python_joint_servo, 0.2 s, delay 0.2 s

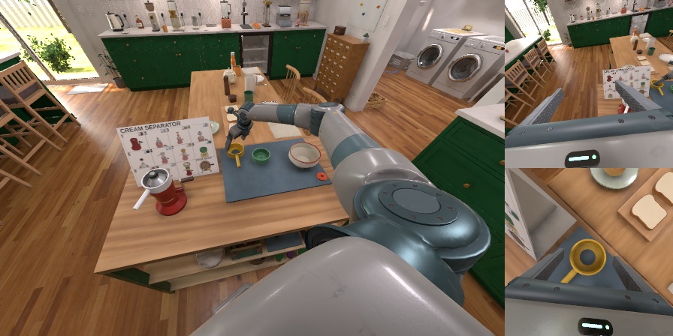R joints 71 47 -85 70 -105 54 14, 785 -408 94, 39 9 -92, 21 -98 0, 120. L joints 87 69 -38 133 77 -85 -136, 562 322 616, 85 -23 -47, -28 -96 -3, 128. Torso joints 779. Base. Head -36 48. Camera 120 -46 722, 54 -39 -75, -59 -81 0
right.servo_j([1.238, 0.827, -1.484, 1.230, -1.825, 0.941, 0.237])
right.gripper.move(0.120)
left.servo_j([1.515, 1.200, -0.658, 2.315, 1.341, -1.478, -2.377])
left.gripper.move(0.128)
torso.move(0.779)
base.move(0.000, 0.000, 0.000)
head.move(-0.627, 0.839)

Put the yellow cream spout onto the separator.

right.servo_j([1.221, 0.812, -1.486, 1.205, -1.834, 0.918, 0.234])
left.servo_j([1.515, 1.200, -0.658, 2.314, 1.342, -1.477, -2.377])
head.move(-0.625, 0.838)
